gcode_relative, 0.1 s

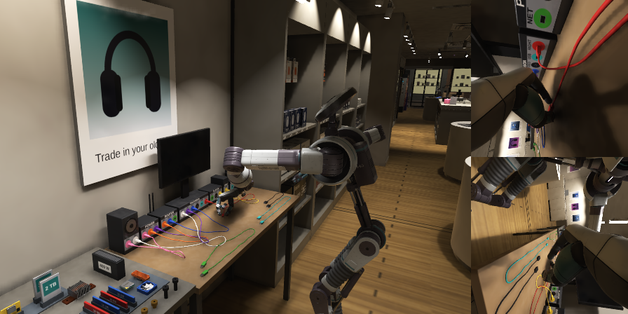R 417 -342 137, 61 44 -66, -50 86 12, 16, tips 21 33 153, 23 84 155, 9 54 92. L 690 163 16, -28 69 -67, -88 -47 -12, 8, tips 17 -38 152, 24 -79 155, 8 -54 93. Base. Camera -318 1760 835, 49 -84 -24, -86 -50 1

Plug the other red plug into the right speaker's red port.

T1 G91 G1 X0.0 Y0.0 Z0.0 A0.0 B0.0 C0.0 S16.1
T2 G91 G1 X0.0 Y0.0 Z0.0 A0.0 B0.0 C0.0 S2.8
T2 M100 (thumb) -1.0 -1.4 -0.2
T2 M100 (index) 0.0 1.7 0.1
